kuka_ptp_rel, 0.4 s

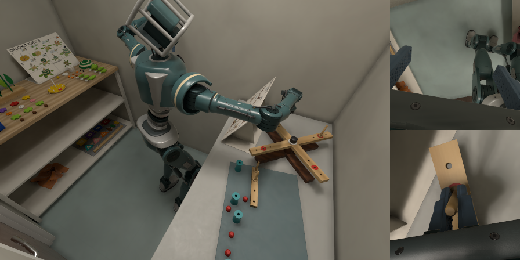R joints 82 63 -91 78 -80 71 -52, 523 -391 116, 13 24 -96, 89 -45 1, 9. L joints 154 85 -119 125 -65 115 -136, 283 363 351, 1 0 -100, -1 -100 0, 110. Torso joints 432. Base. Camera -358 -762 865, 43 56 -71, 79 -61 0

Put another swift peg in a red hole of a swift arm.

R: PTP_REL {A1 0.14, A2 1.32, A3 1.36, A4 0.25, A5 2.23, A6 0.23, A7 -1.37}
R: GRIP(22.7)
L: PTP_REL {A1 0.06, A2 0.21, A3 0.03, A4 0.09, A5 -0.05, A6 0.11, A7 -0.04}
